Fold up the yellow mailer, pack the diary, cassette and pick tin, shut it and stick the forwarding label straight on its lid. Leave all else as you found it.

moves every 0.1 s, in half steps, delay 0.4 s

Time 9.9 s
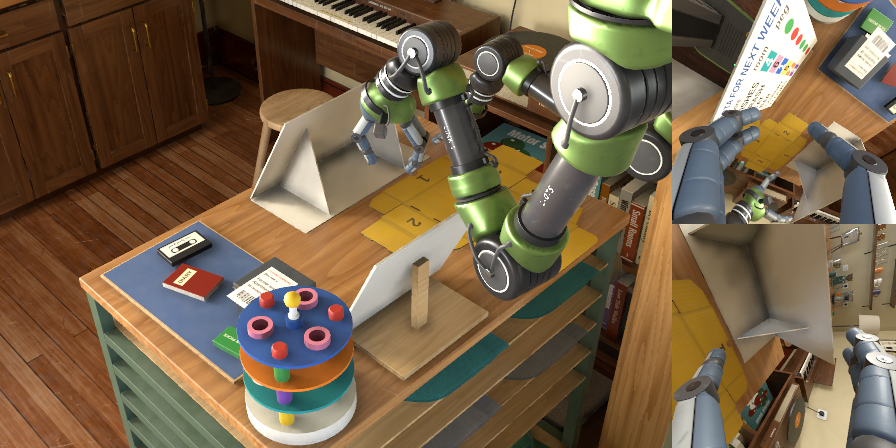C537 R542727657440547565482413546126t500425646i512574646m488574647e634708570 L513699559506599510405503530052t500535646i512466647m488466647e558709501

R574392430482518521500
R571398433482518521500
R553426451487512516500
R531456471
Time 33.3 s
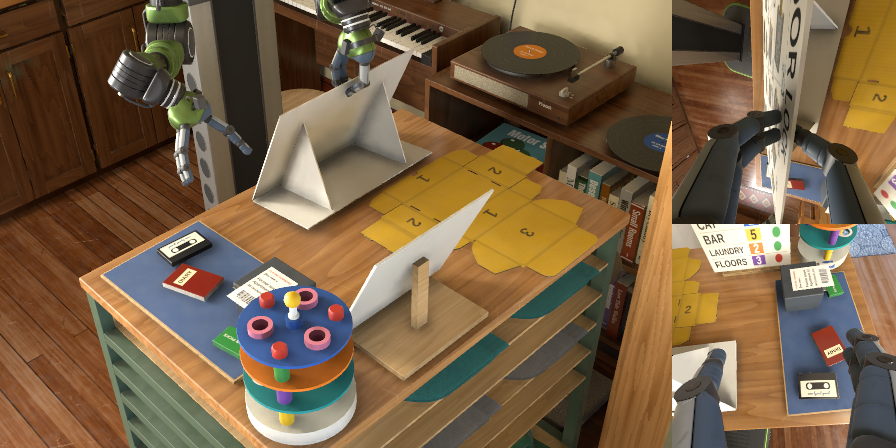C537 R429734615544577453427500432126t500425646i512575646m488574647e394713713 L494727678479597508567520429000t500506644i512490646m488491646e489710762

L483452520
L487448516
L490450513t500490495i500511496m500511495
L496460510
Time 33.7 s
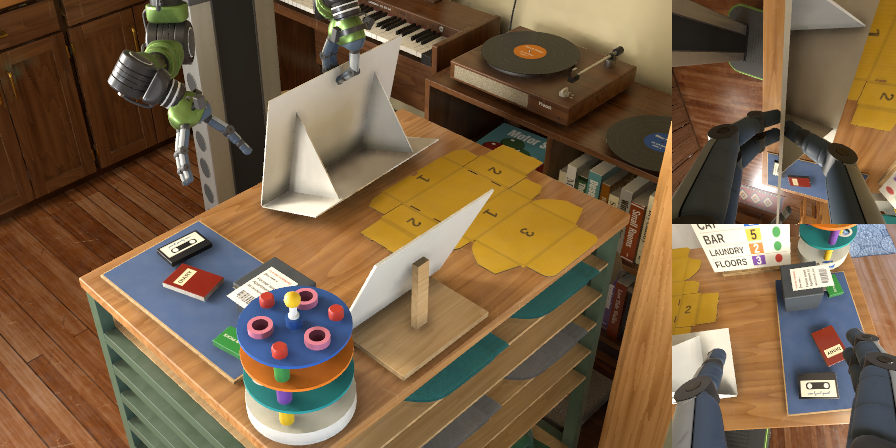C537 R429734615544577453427500432126t500425646i512575646m488574647e394713713 L490722682479598508567520429000t500505643i512490646m488491646e488711763

hold
hold
hold
hold
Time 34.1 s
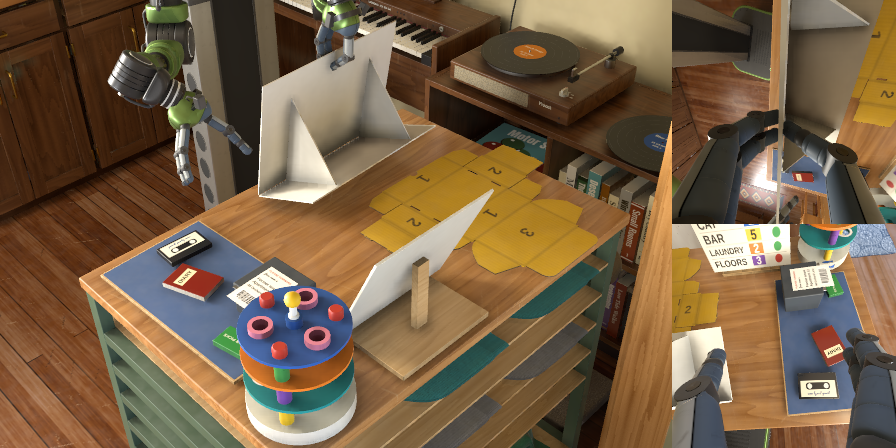C537 R429734615544577453427500432126t500425646i512575646m488574647e394713713 L487714684479597508567520429000t500505643i512490646m488491646e487710760

L518498501500498500500
L537498497500494500500
L552498495500490500500
L559496494500486500500
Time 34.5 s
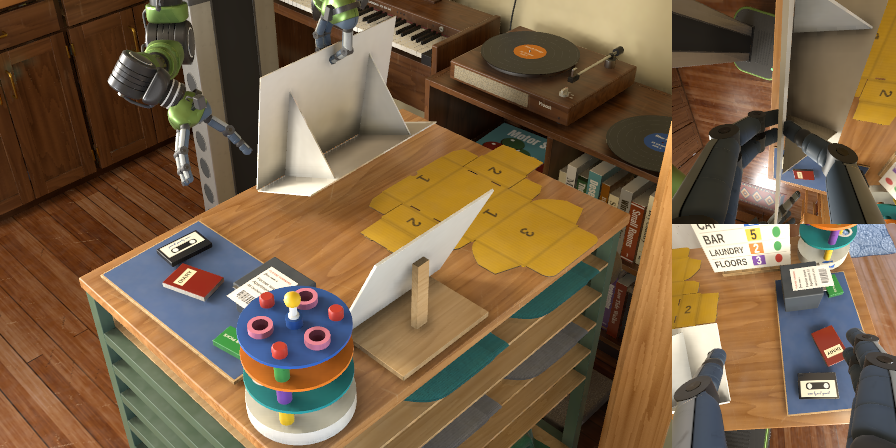C537 R429734615544577453427500432126t500425646i512575646m488574647e394713713 L487712685479597509567521429000t500506643i512490646m488491646e487709759

L562496494500484500500
R504500507 L564498492500480500500
R527508521501500501500 L572498489499472499500
R554518539 L582498488499464499500
